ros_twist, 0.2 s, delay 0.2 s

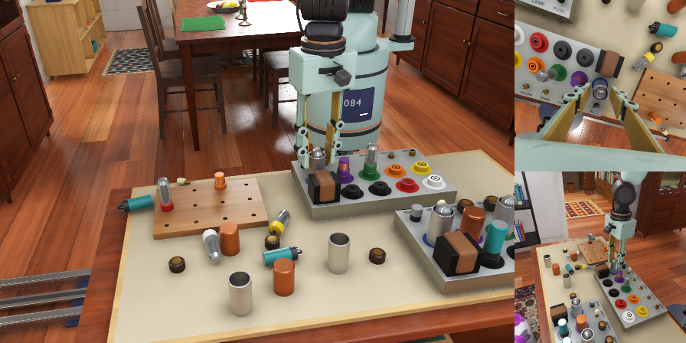R 596 -264 126, 0 -1 -100, 17 -99 1, 51. Base. Camera 1454 -517 617, -85 11 -52, 15 99 -3

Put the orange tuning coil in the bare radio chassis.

twist: {linear: {x: -0.041, y: -0.165, z: 0.077}, angular: {x: 0.03, y: 0.00, z: 0.25}}
gripper: {position: 0.040}
cmd_vel: {linear: {x: 0.000, y: 0.000}, angular: {z: 0.00}}
